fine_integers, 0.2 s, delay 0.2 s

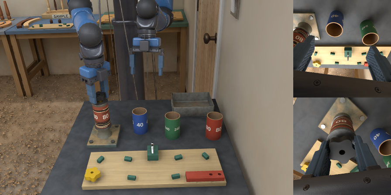R 614 -31 178, 0 0 -100, -77 64 0, 44. L 520 136 231, 24 -4 -97, 18 98 0, 94. Base. Camera 1460 193 640, -87 -6 -48, -4 100 -4
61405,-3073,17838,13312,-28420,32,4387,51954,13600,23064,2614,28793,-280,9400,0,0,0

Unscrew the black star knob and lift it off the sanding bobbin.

61449,-2969,17798,24024,-20207,50,3186,51962,13607,23058,2614,28793,-280,9400,5,7,4
